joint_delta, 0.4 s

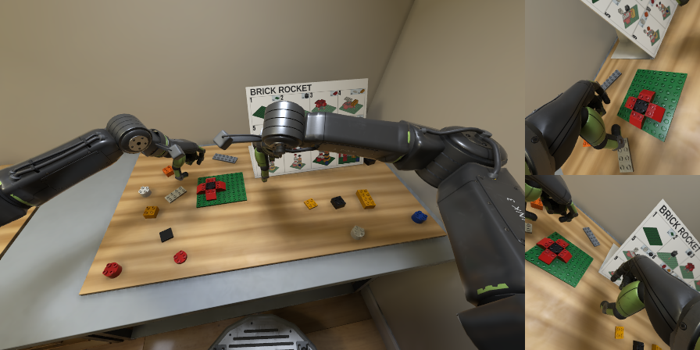R joints 89 25 -81 110 -124 88 -106, 480 -13 155, -1 0 -100, 99 16 -1, 27, tips 15 17 124, 15 76 126, 7 43 74, -10 40 66, -21 39 60. L joints 75 53 -74 101 70 -60 20, 543 201 95, 0 0 -100, -87 49 0, 28, tips 16 -17 106, 16 -76 107, 6 -44 75, -10 -40 66, -22 -39 60. Torso joints 305. Base. Head -2 46. Camera 103 -1 525, 69 -2 -72, -3 -100 0

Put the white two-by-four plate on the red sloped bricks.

R500500500500500500500499t500500500i500500500m500500500r500500500l500500500 L494517476559366450747501t500500500i500500500m500500500r500500500l500500500
